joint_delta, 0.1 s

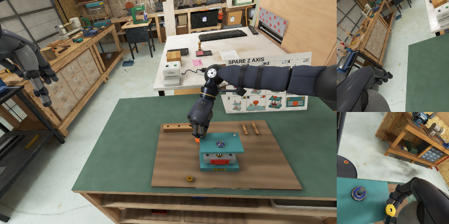R joints 58 34 -66 71 101 -81 -86, 527 -152 172, 0 0 -100, -42 91 0, 17, tips 15 31 125, 24 64 125, 6 63 125, -10 43 56, -22 42 51. L joints 85 45 -56 102 62 -96 46, 584 222 497, 0 0 -100, -100 0 0, 96, tips 15 12 123, 21 -106 124, 4 -106 125, -13 -107 122, -28 -104 102. Torso joints 907. Base. Camera 188 97 646, 72 -26 -64, -44 -89 -13

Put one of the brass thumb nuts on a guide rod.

R453566523613447642722485t500512497i499496499m500493497r500500500l501500500 L500499500499500500500500 B500500500
